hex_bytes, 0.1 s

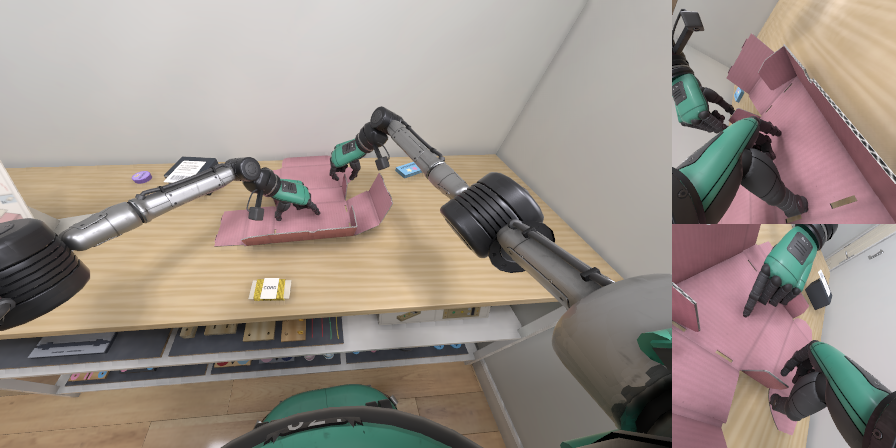R 31 427 588, 5 94 32, -100 6 -2, 18, tips 15 24 124, 15 70 125, 6 43 74, -10 41 66, -21 39 60. L -104 473 464, -6 97 23, -98 -1 -22, 69, tips 16 10 122, 15 -104 124, 6 -44 74, -10 -40 66, -21 -39 60. Base. Head -8 43. Camera 487, 1 74 67, 100 -1 0

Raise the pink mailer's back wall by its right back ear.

800800800800800800E5B800800800800800800800800800800800800800800800800800800800800800704800800800800800800800800800800800800800800800800800800800800
